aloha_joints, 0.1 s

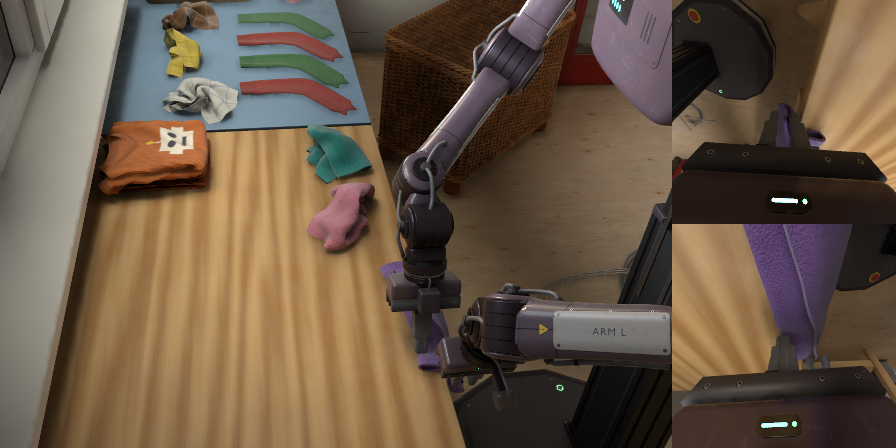R joints 19 9 -55 68 -44 -43 4, 376 69 780, 3 34 -94, -100 0 -3, 0. L joints 14 43 -59 89 -46 -27 11, 320 136 770, 0 -31 -95, 100 0 0, 16. Torso joints 887. Base. Camera 645 842 1717, -12 -75 -65, -99 13 3
[0.253, 0.744, -1.037, 1.552, -0.795, -0.475, 0.194, 0.15, 0.332, 0.163, -0.953, 1.193, -0.768, -0.751, 0.068, 0.00, 0.887, 0.000, 0.000, 0.000]

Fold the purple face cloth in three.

[0.253, 0.737, -1.040, 1.540, -0.791, -0.472, 0.187, 0.15, 0.334, 0.162, -0.958, 1.183, -0.758, -0.747, 0.061, 0.00, 0.887, 0.000, 0.000, -0.001]
